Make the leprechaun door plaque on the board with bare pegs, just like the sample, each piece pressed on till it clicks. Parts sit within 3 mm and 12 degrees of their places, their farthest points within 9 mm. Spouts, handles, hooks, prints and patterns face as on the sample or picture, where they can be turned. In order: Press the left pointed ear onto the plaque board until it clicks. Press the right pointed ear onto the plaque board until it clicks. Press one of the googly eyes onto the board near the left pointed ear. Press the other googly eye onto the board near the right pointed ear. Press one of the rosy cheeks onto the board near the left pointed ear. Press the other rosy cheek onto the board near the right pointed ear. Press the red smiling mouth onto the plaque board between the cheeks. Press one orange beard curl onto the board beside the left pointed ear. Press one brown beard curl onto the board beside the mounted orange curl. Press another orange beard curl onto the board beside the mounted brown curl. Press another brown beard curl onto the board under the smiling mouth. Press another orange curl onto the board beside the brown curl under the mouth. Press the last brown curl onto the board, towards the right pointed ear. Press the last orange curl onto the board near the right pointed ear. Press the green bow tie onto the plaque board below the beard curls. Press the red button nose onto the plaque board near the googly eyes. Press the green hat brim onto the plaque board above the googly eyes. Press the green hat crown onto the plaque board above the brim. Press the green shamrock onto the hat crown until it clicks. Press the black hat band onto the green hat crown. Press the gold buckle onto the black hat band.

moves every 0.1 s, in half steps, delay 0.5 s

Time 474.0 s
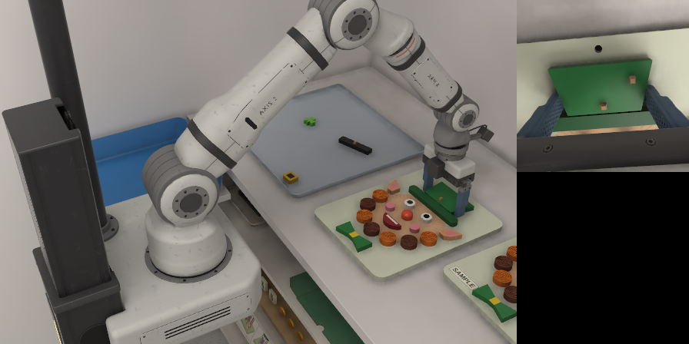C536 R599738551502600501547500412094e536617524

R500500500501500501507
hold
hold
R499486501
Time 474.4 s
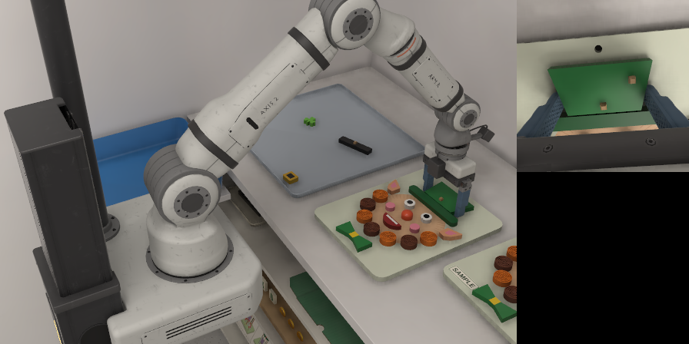C536 R599738551501600500547500412094e536617524

R499464501
R490454512
R473460536500498500500
R455474560500494500460
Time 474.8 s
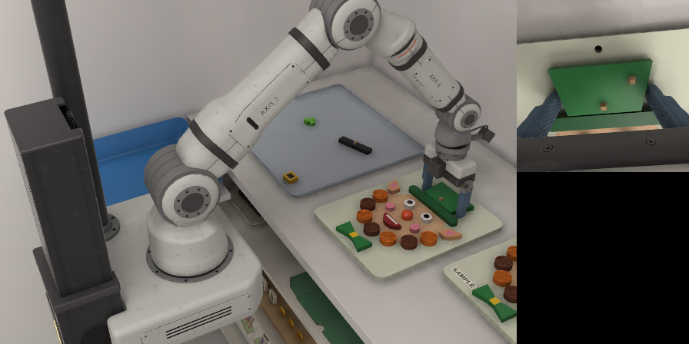C536 R599738551500600501547500412101e536617524

R441486578500492500460
R435492586500490500460
R432498589500490500460
R434500591500490500460
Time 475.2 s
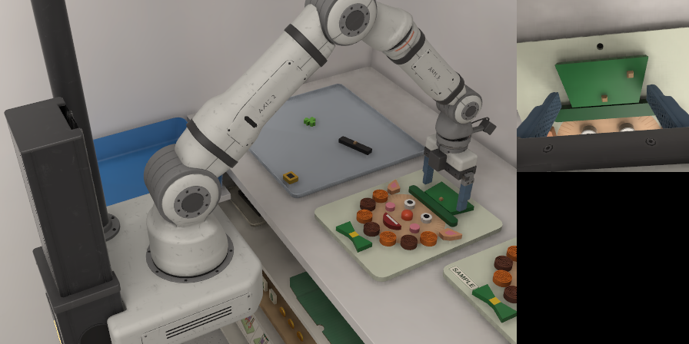C536 R597731553500600501547501412101e532612524

R432500589500492500500
R432498589500492500500
R432500589501490501500
R432500589501490501500
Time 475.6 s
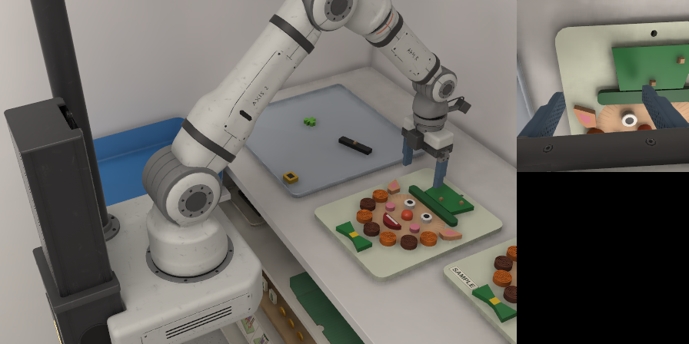C536 R585729569500600500553500415081e525610532

R434500591500490500500
R434500591500490500500
R432500589501490501500
R432498589501490501500
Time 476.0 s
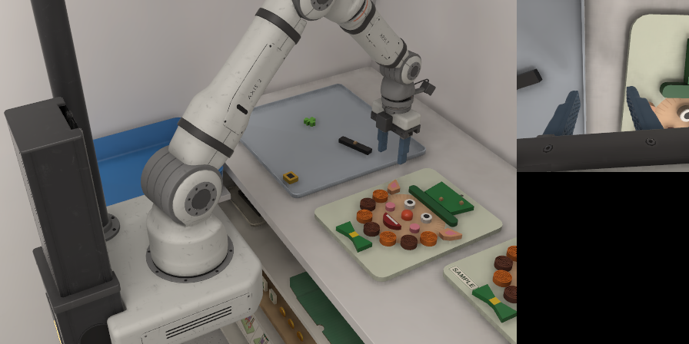C536 R571729588501600500558500419046e517610542

R432498589500492500500
R432500589500492500500
R434502591501490501500
R437504585501490501500
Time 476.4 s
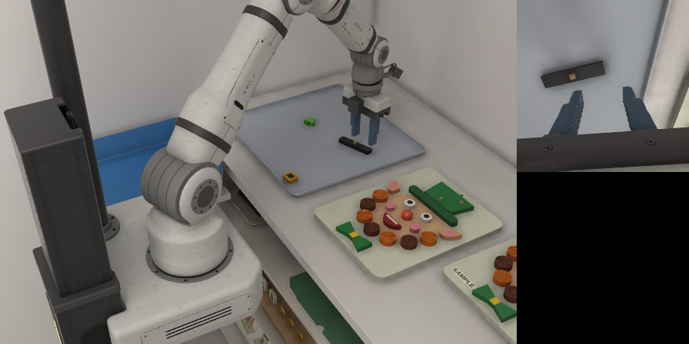C536 R557729607500600500564500423046e511612552

R443508577501490499500
R455510560501492499500
R470514541501494501500
R483512523
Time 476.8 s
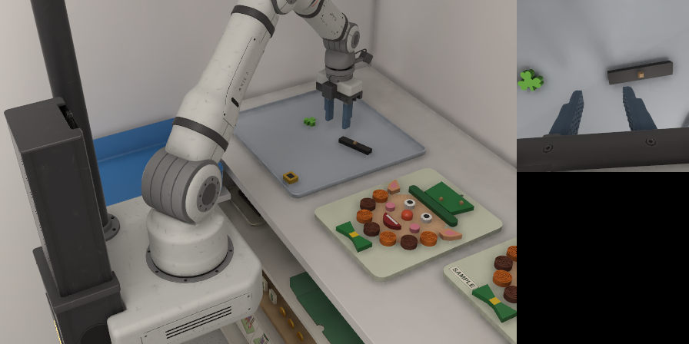C536 R543728625500600500569500427046e504617561

hold
hold
R499500499
hold
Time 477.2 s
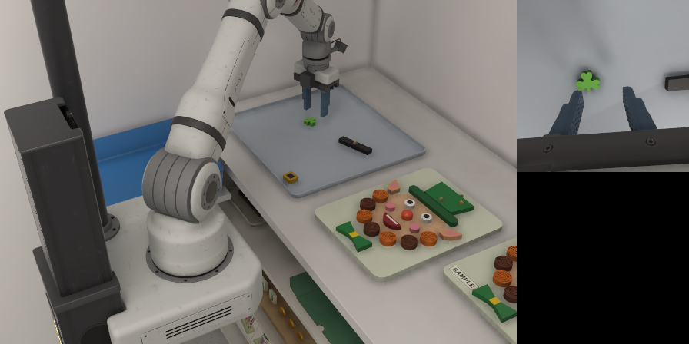C536 R532730640501600500573500432046e499623569

R500500500
R500502500
R500518500
R499536499
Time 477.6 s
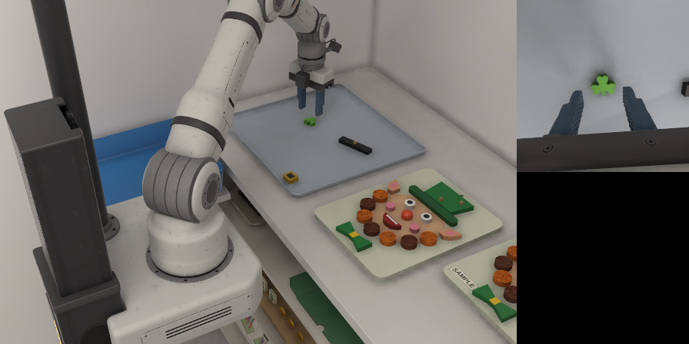C536 R530731642500600501574501433046e499624569

R499538499
R500528500
R500516500
R500510500
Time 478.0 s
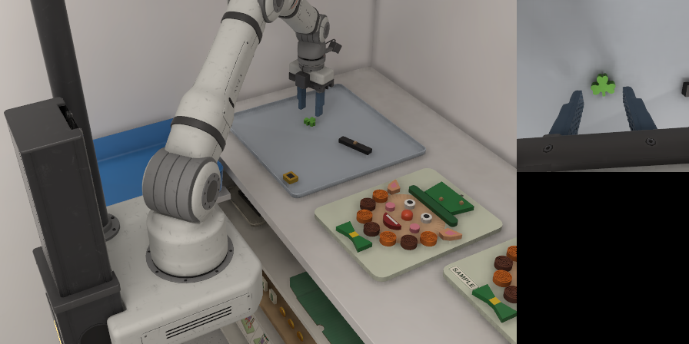C536 R530733642500600501574501432046e499625570

hold
hold
R500500500500498500460
R500500500500498500460
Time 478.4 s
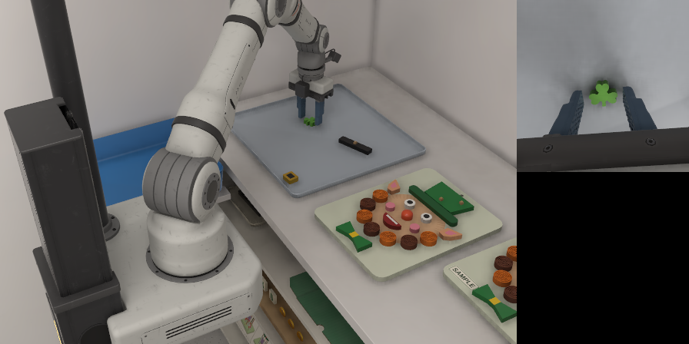C536 R530739642500600501574501432046e500628572

R500500500500500500460
R500498500500502500463
hold
hold
R499498499
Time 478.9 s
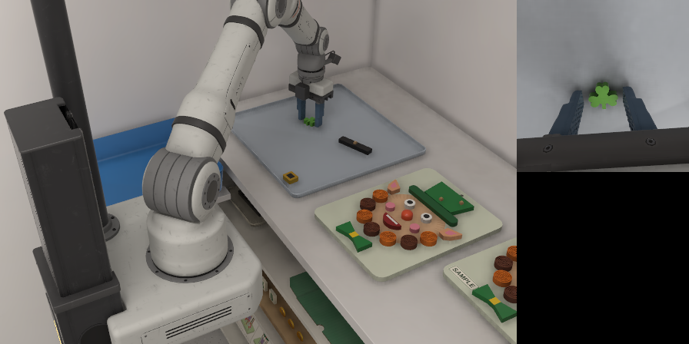C536 R530740642500600501574501433041e500629572

R499482499
R502464496
R514452482
R530450464500504500500
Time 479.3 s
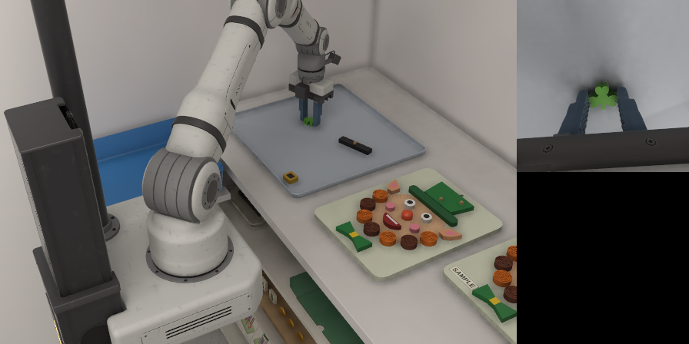C536 R530740642500600501574501433032e500629572

R549456441500506500500
R560468423499508499500
R567482414499508499500
R569492412500510500500
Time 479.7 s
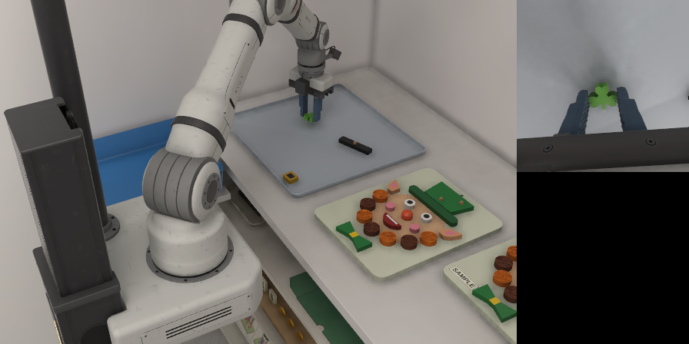C536 R530735641500600501574501433032e499626571

R570498414500508500500
R570500414500508500500
R570500414499508499500
R569500412497510500500
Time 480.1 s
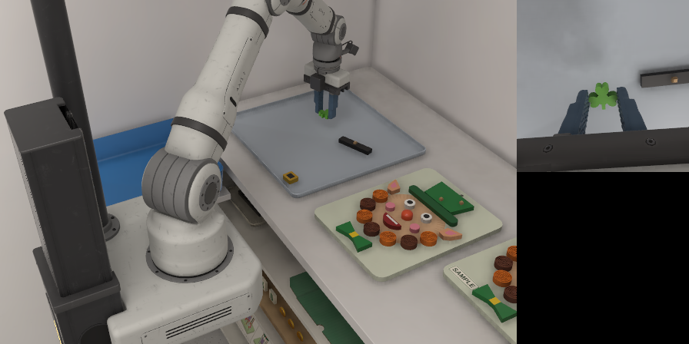C536 R543727626500600501570500429032e504616560

R569500412500508500500
R570500414500508500500
R569500412499508499500
R569500412499508499500
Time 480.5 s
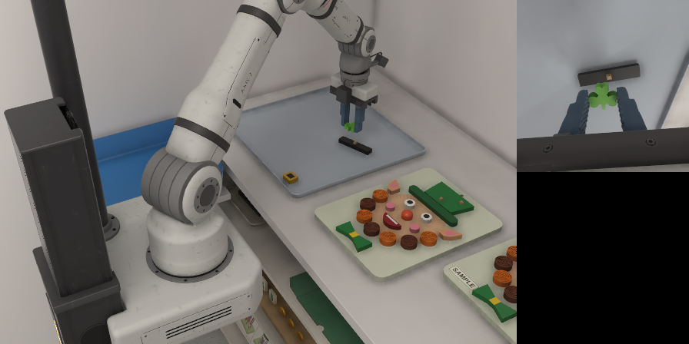C536 R558727608500600501566501425032e511612550

R569500412500508500500
R570500411500510500500
R570500414499510499500
R570500414499508499500
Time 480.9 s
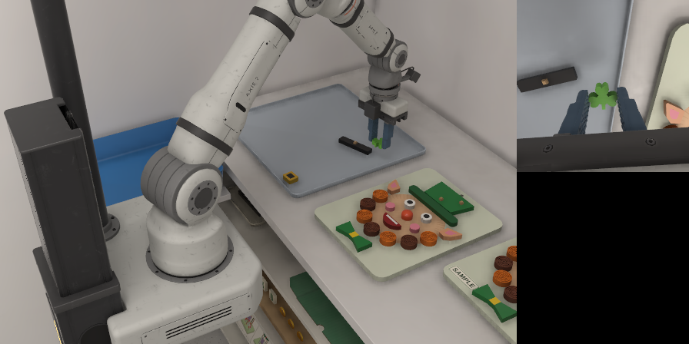C536 R572727590500600501561500421032e519610541

R569500412500508500500
R567500414500508500500
R564504422499508499500
R554508432497508500500
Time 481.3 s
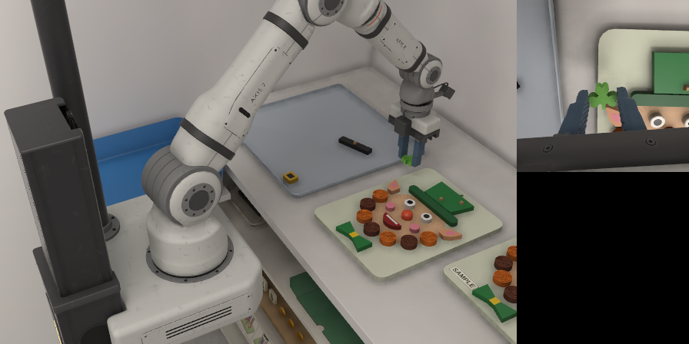C536 R587727572500600501556500417032e526611532

R539514451500508500500
R525514469
R512510486
hold
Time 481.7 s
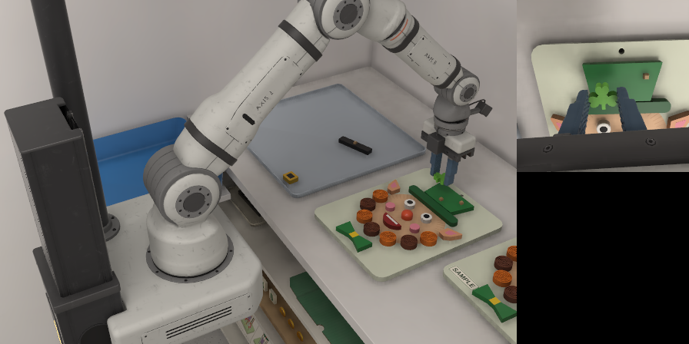C536 R601727554500600501551500414032e533613524

R500498500
hold
hold
hold
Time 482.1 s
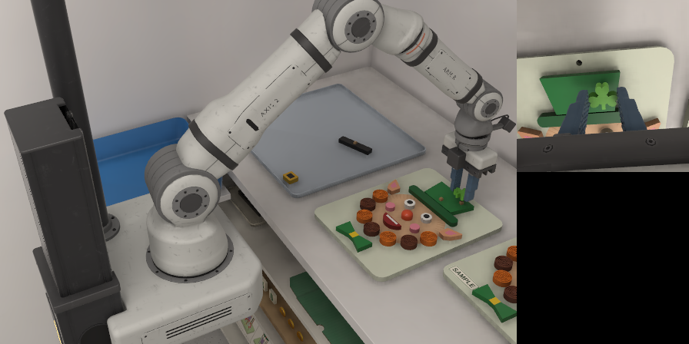C536 R607730547500600501548501412032e538616520

R500506500
R500514500
R501516501
R500512500
R500510500
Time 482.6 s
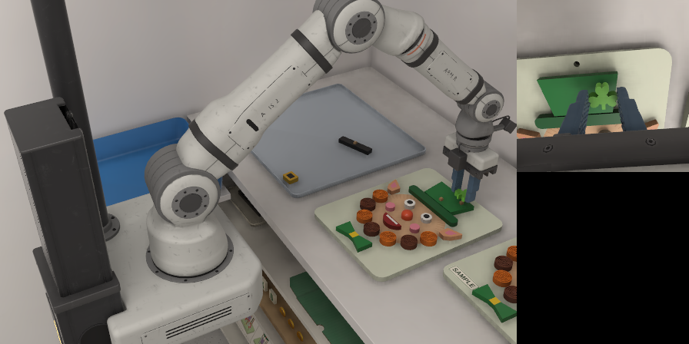C536 R607730547500600501548500412032e537616520

R500510500
R500514500
R500518500
R499520499
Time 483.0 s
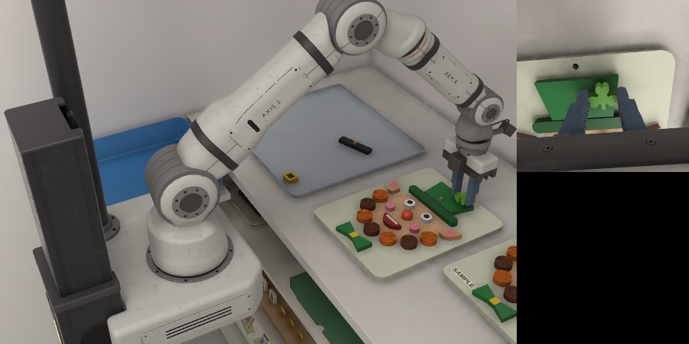C536 R608733547500600501548500412032e539618521

R500526500
R500528500
R500526500499500501500
R500514500
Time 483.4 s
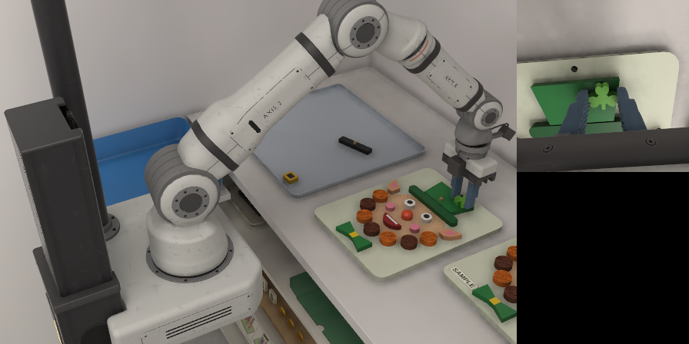C536 R608735547500600501548500412032e539619521

R499502499
R499500499
hold
hold
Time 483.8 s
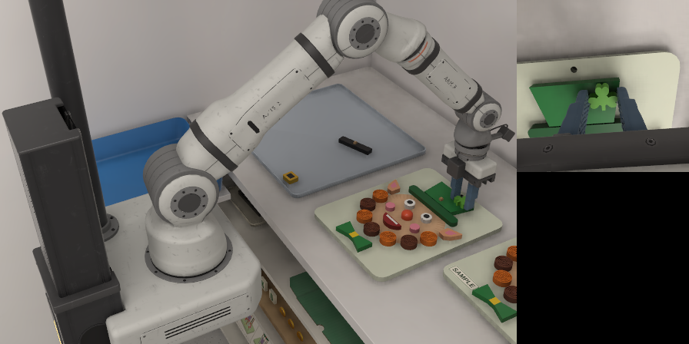C536 R608735547501600501548500412032e540619521

R499500499499500501510
R499500499499500501507
hold
hold
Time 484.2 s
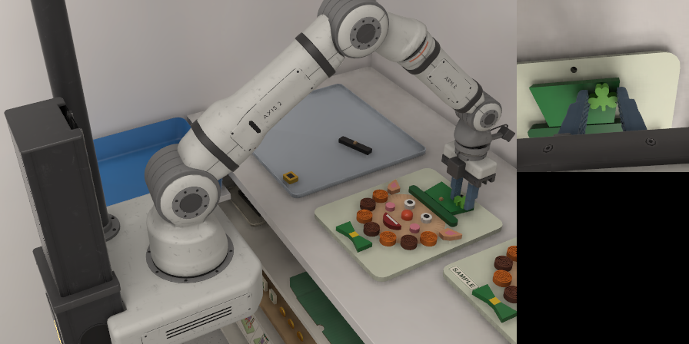C536 R608735547501600501548500412032e539619521

R500490500
R501474501
R489462515500506500500
R470464538500518500500
R449474563500530500491
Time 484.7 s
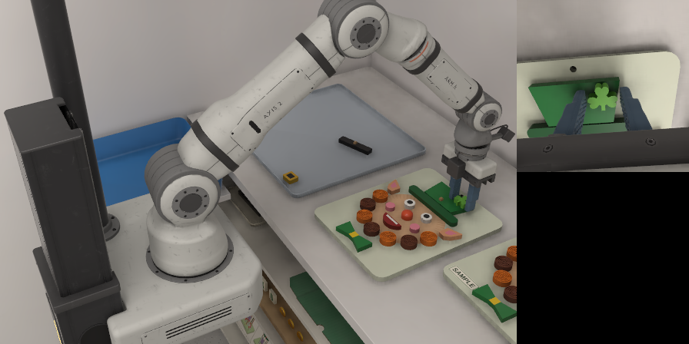C536 R607735547500600500548500412039e540619521

R438486581500542500500
R431494590500548500500
R428498593500548500500
R428498593500548500500
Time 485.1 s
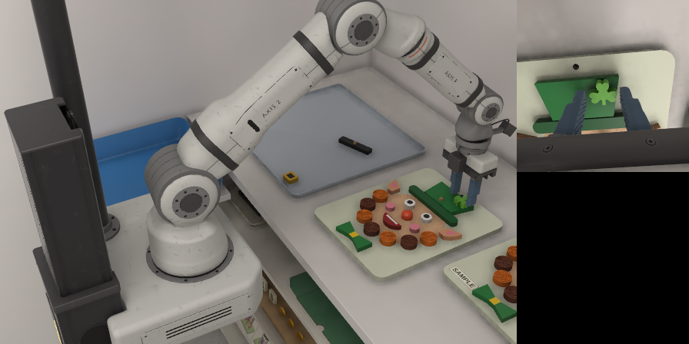C536 R607731548500600500547500412039e538617521

R428498593501550501500
R429500595503550500500
R428500593501548499500
R429500592500548500500
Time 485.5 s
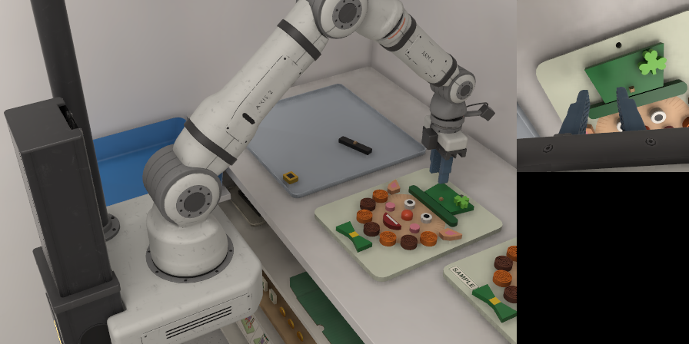C536 R595727563500600500521500402030e530612528

R429500592501550501500
R434500588501550501500
R438500581500550500500
R449502566500542500500
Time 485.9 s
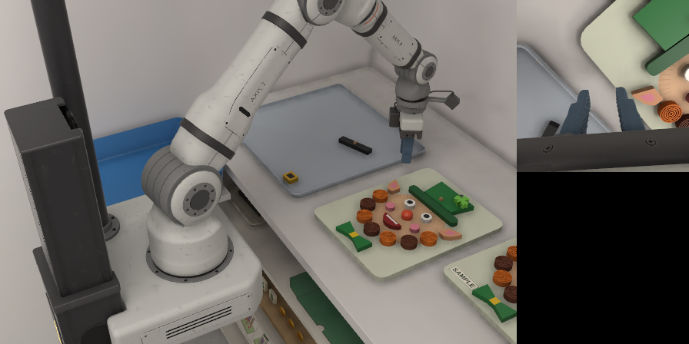C536 R578727585501600500481500402030e520611540

R464504547501532501500
R479502527501518501500
hold
hold
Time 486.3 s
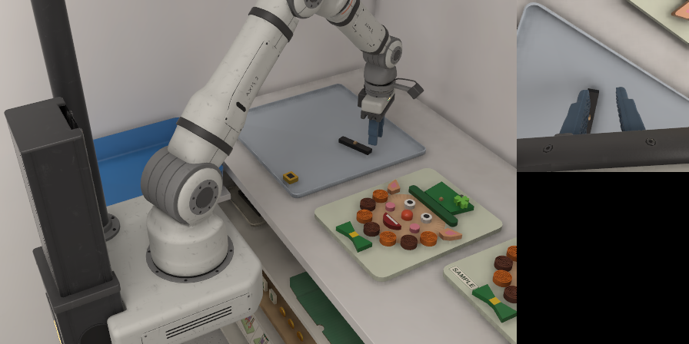C536 R565727602500600500452500412030e515612547

hold
hold
hold
R499518499
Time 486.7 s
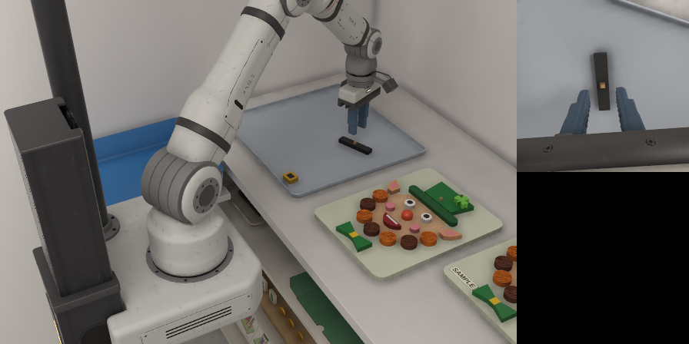C536 R557728612500600500433500426030e511614553

R499538499
R500546500500502500500
R500542500
R500532500
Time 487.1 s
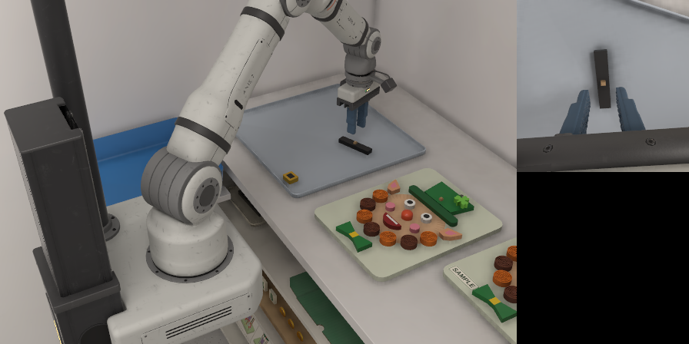C536 R557728612500600500433500426030e511614553

R500526500
R500516500
R499510499
hold
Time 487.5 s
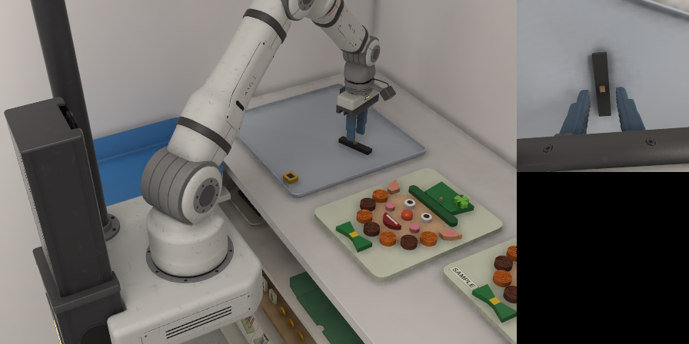C536 R557735612500600500432500426030e513618556

hold
R500500500500500500470
hold
hold
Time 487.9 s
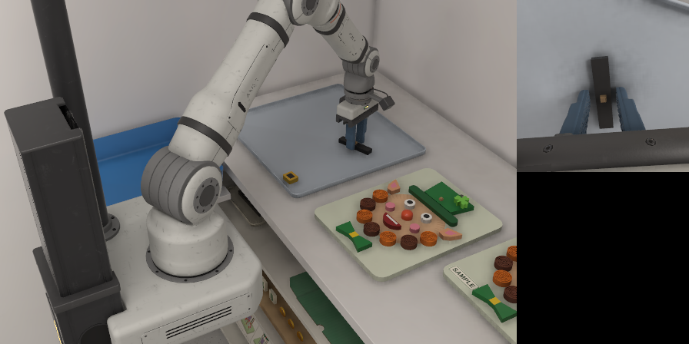C536 R557740612500600500432500427030e514620557

hold
hold
hold
R500496500
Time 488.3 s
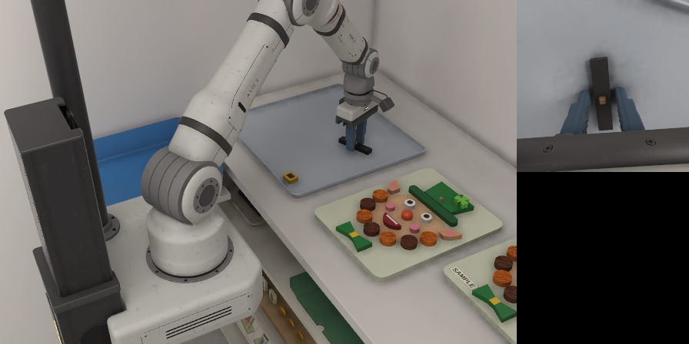C536 R557740612500600500432500427025e514621557

R500482500
R502464496
R511452482500502500500
R523448463500506500500
R540458437500510500500
R550470419500512500500
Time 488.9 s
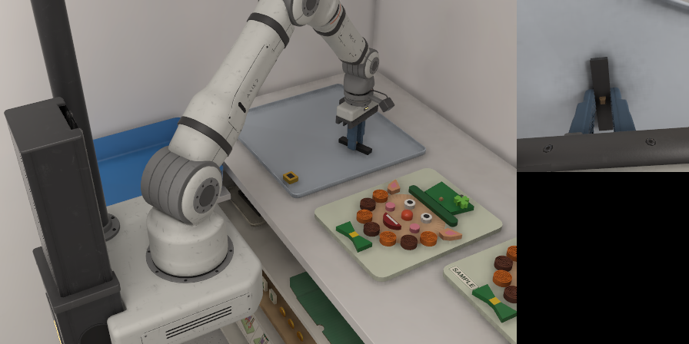C536 R557740612500600500432500427017e514620557

R558482409500512500500
R559492408500514500500
R559498408499514499500
R558500409497514500500
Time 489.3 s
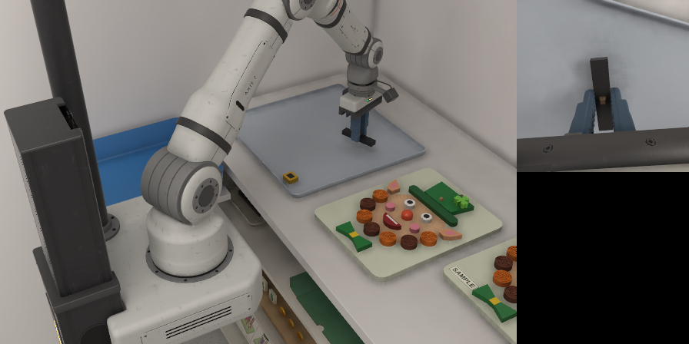C536 R559732609500600501431500428017e513615552

R558500409499512501500
R559500408500512500500
R559500408499512499500
R556500410499514499500
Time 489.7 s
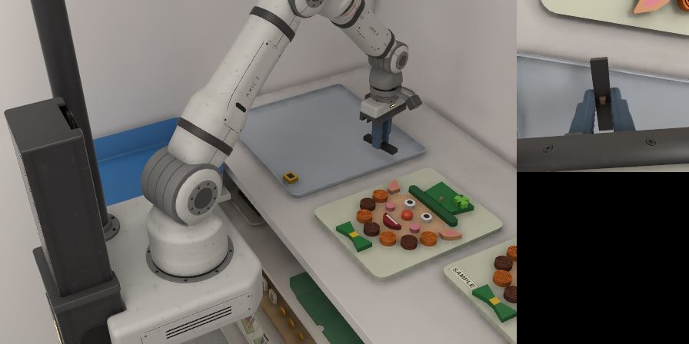C536 R571727591500600501425501434017e518610542

R552504417499514499500
R547510427500514500500
R533514448500510500500
R521514467500506500500
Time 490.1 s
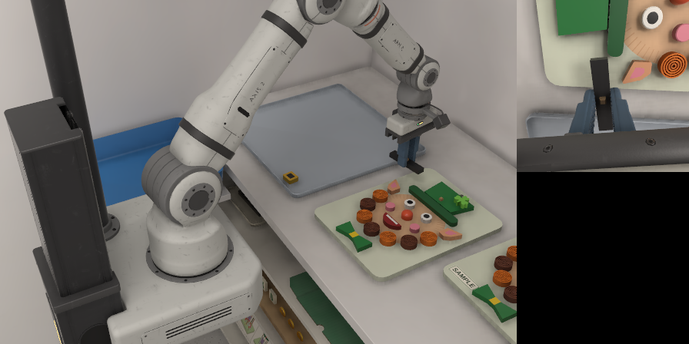C536 R584727569500600501418500443017e526609530

R509508486
R503502494
R500500500
hold
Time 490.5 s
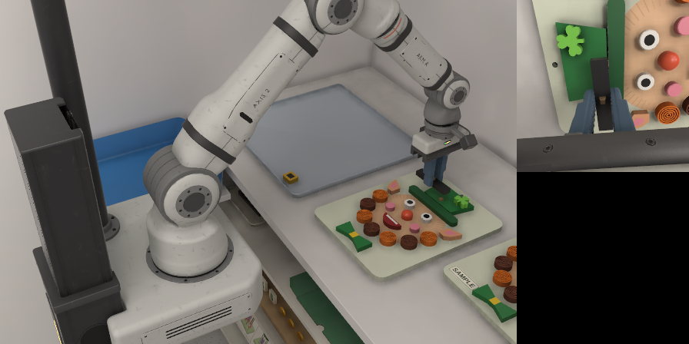C536 R595729553500600501413500451017e531611523

hold
hold
R500506500
R500512500500502500500
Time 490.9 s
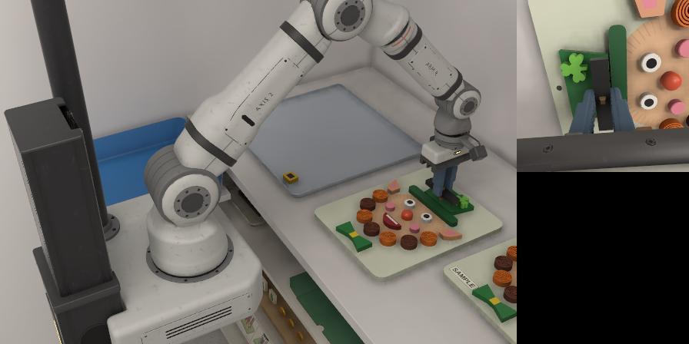C536 R597730550500600500412500452017e532612522

R500514500
R499512501
R499510501
R500510500
R500516500
R500520500
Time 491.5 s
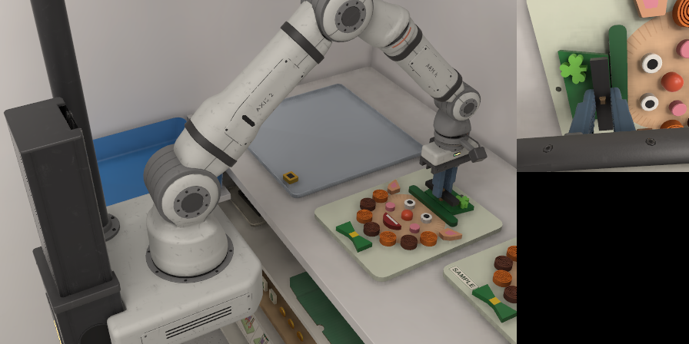C536 R597732550500600500412500453017e533613522

R500524500
R499530501
R499532501
R499530501
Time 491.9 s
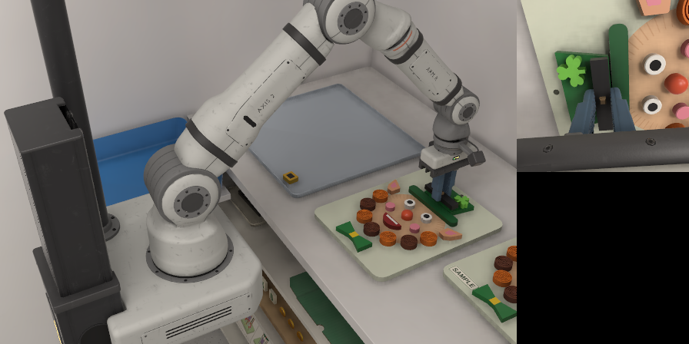C536 R597734550500600500412500453017e534614523

R499518501
R499504501
R499500501
hold
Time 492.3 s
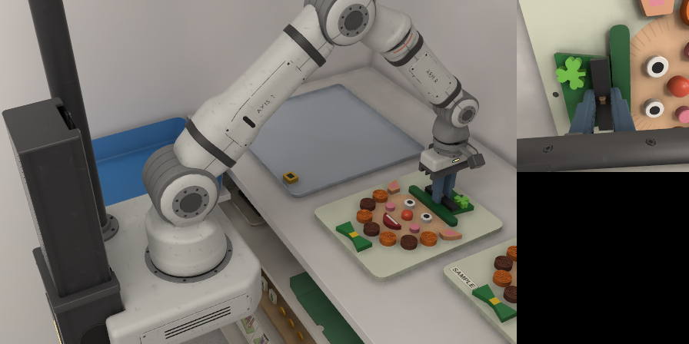C536 R597735550501600501412501453017e535614523

hold
R499500501500500500510
R499500501500500500506
hold
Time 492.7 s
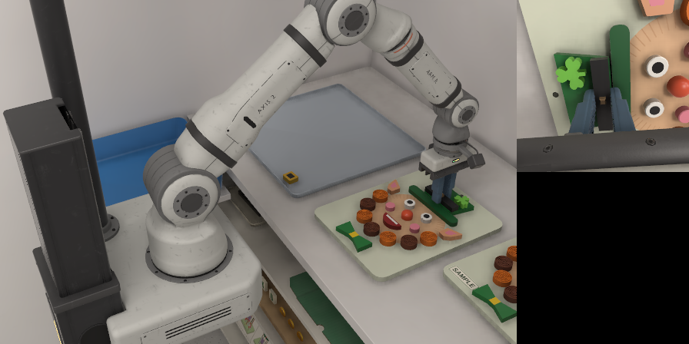C536 R597735550500600500412501453017e534614523

R500500500
R499488499
R499466499
R486454505500492500500
R460460515500478500500
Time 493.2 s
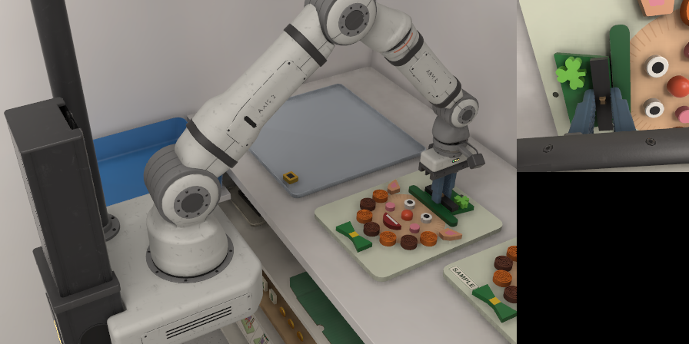C536 R597735550501600500412501453023e534614523

R431474525500464500519
R409484531500452500500
R399492535500446500500
R395496536499444501500
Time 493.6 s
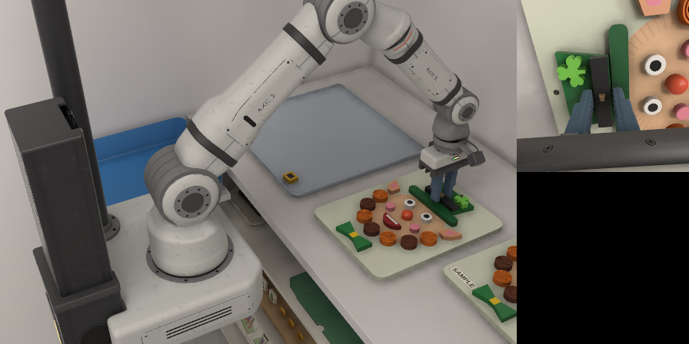C536 R597732550500600500412501453023e533612522

R395500536499442501500
R396500538501442501500
R396500538501444501500
R398498537500444500500
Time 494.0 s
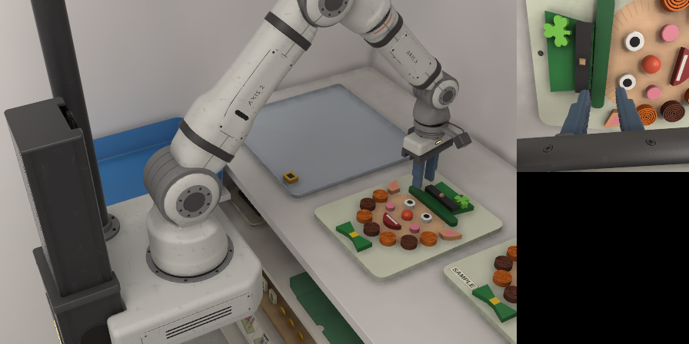C536 R584726555501600500425501434034e524605523

R398500537500444500500
R395500536501442501500
R395500536500442503500
R396502538499444501500
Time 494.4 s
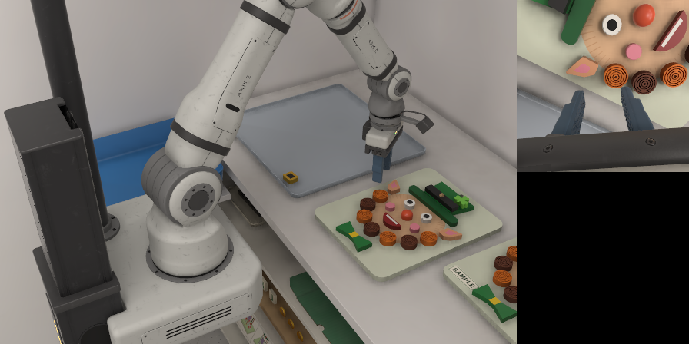C536 R560726564501600500463501407042e509597528

R404510534500444500500
R414518530501444501500
R435524524501450501500
R460528515500464500500
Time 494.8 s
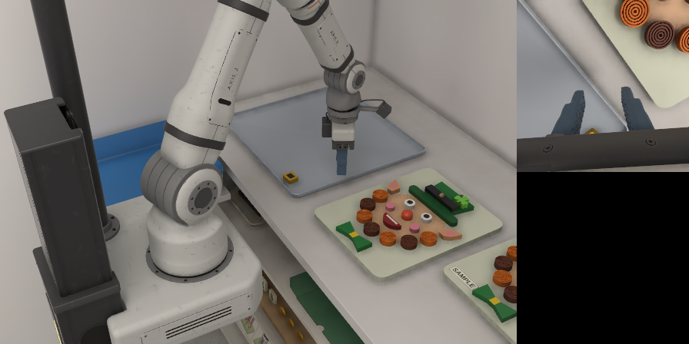C536 R538726571501600501504501400042e498593531

R480522508500480500500
R494510503501492501500
R500502500
hold
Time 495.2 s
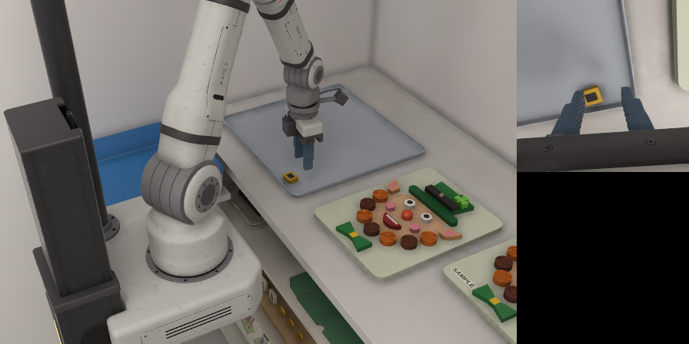C536 R521728577501600500538500408042e492593534

hold
R500518500499500501500
R501536499
R501540499
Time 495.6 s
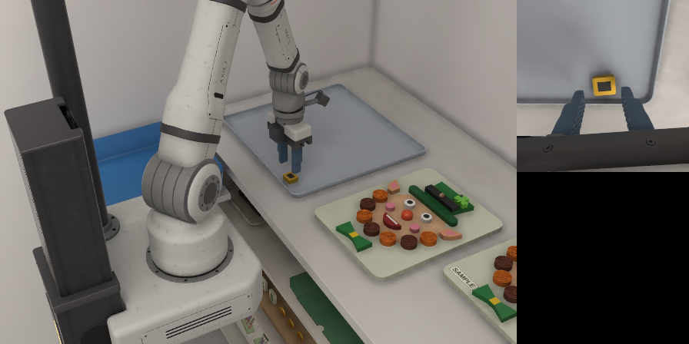C536 R515732580501600501555500416042e491594538

R500528500
R499516499
R500510500
hold
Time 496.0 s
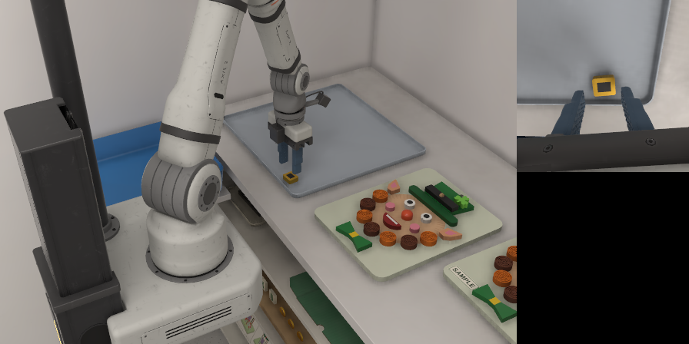C536 R515735579500600500555500416042e493596541

hold
R500500500501500499460
R500500500500500500460
R500500500500500500461
